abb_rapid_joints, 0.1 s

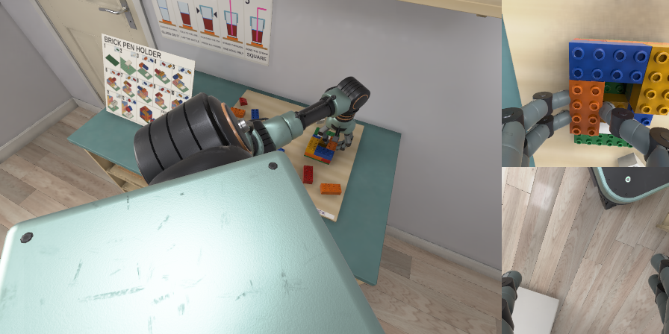R joints -27 19 100 17 -72 -67, 247 -334 653, 0 0 -100, 34 94 0, 126, tips 0 -75 146, 12 74 147, -12 74 147. L joints 22 33 76 29 -92 -54, 533 486 857, 12 6 -99, -69 72 -4, 25, tips 0 21 144, 12 -21 146, -12 -21 146. Torso joints 748. Base. Head 71 55. Camera 71 64 1499, 19 54 -82, 94 -33 0
T_ROB_R: MoveAbsJ [-27.2,18.6,99.5,17.4,-71.9,-66.7], vmax, fine, tool0;
T_ROB_R: g_MoveTo 126.1;
T_ROB_R: Set_thumb [0.0,-74.9,145.6];
T_ROB_R: Set_index [11.5,73.7,146.7];
T_ROB_R: Set_middle [-11.5,73.7,146.7];
T_ROB_L: MoveAbsJ [21.7,33.4,75.7,28.8,-92.4,-54.0], vmax, fine, tool0;
T_ROB_L: g_MoveTo 24.7;
T_ROB_L: Set_thumb [0.0,21.2,144.1];
T_ROB_L: Set_index [11.5,-20.6,145.9];
T_ROB_L: Set_middle [-11.5,-20.6,146.4];
Set_torso [747.9];
Set_base [0.0,0.0,0.0];
Set_head [70.8,55.5];

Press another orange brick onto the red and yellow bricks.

T_ROB_R: MoveAbsJ [-27.0,18.4,99.7,17.1,-72.4,-66.7], vmax, fine, tool0;
T_ROB_R: Set_index [11.5,73.6,146.8];
T_ROB_R: Set_middle [-11.5,73.6,146.8];
T_ROB_L: MoveAbsJ [20.6,33.2,74.4,29.3,-89.3,-54.4], vmax, fine, tool0;
T_ROB_L: g_MoveTo 9.7;
T_ROB_L: Set_thumb [0.0,-8.7,129.2];
T_ROB_L: Set_index [11.5,5.4,135.0];
T_ROB_L: Set_middle [-11.5,5.9,135.5];
Set_torso [746.9];
Set_base [0.1,0.0,0.0];
